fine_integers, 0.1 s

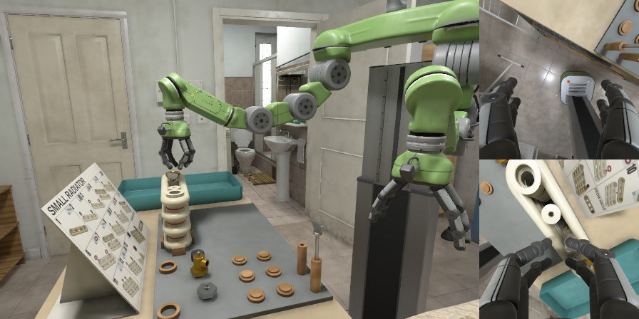R 618 -423 247, 1 0 -100, 54 -84 0, 20, tips 19 -18 147, 18 18 147, -18 18 147, -18 -20 147. L 461 251 210, 0 0 -100, 0 -100 0, 126, tips 18 74 147, 18 -74 147, -18 -74 147, -18 74 147. Base. Camera 1043 423 458, -62 -75 -21, -77 64 -2
61790,-42325,24677,30120,8912,91,2010,1884,-1815,14675,1842,1794,14687,-1842,1761,14690,-1842,-2033,14704,46050,25146,21038,-31395,18,28,12610,1842,7400,14657,1842,-7408,14653,-1842,-7408,14653,-1842,7407,14654,0,0,0

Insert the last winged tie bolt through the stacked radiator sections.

61093,-38093,25350,28490,13275,-55,2019,1888,-1825,14674,1842,1814,14684,-1842,1755,14685,-1842,-1835,14709,46055,25166,21036,-31404,18,16,12610,1842,7400,14657,1842,-7408,14653,-1842,-7408,14653,-1842,7408,14654,-1,2,-3
